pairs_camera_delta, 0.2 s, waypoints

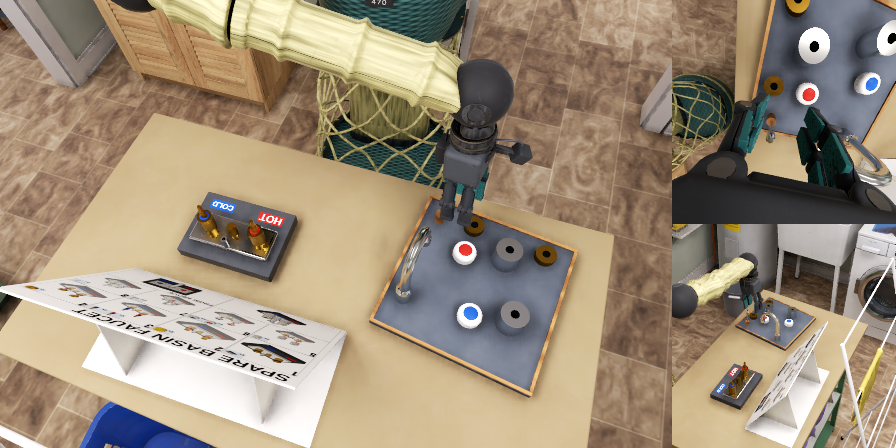R 213 -38 831, 12 57 81, -48 75 -46, 49. Camera 834, -7 -49 -87

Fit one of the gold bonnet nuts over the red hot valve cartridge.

position x=+31 y=+17 z=+30 rotation rx=+2.5 ry=-5.7 rz=-6.2
